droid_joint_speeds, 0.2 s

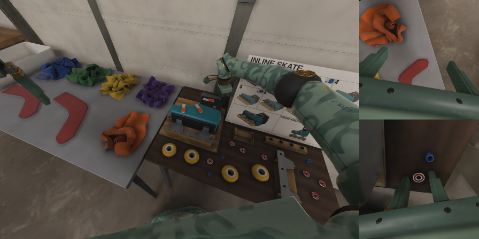R joints 87 25 -96 43 -127 94 -93, 636 -329 819, -2 -18 -98, 100 -8 0, 35. L joints 146 66 -116 118 155 -121 117, 398 320 1108, 0 0 -100, -45 89 0, 110. Torso joints 288. Base. Camera 160 -12 1315, 60 -10 -80, -16 -99 0

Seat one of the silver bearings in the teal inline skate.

[-0.01, 0.01, 0.00, 0.02, 0.00, -0.01, 0.01, 0.68, 0.00, 0.00, 0.00, 0.00, 0.00, 0.00, 0.00, 0.00, 0.000, 0.000, 0.000, 0.00]
